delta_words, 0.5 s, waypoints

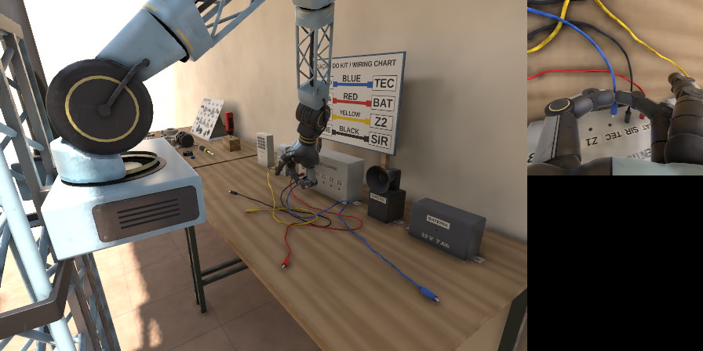R 109 398 1007, -13 95 29, -51 -32 80, 0, tips 0 -12 158, 30 96 176, 0 8 161, -30 96 176. Camera 451, -2 34 94, 100 5 0

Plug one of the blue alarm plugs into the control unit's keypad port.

R right 10 down 9 away 6 tipaway 0t500508496i500498501m500487492r500497502
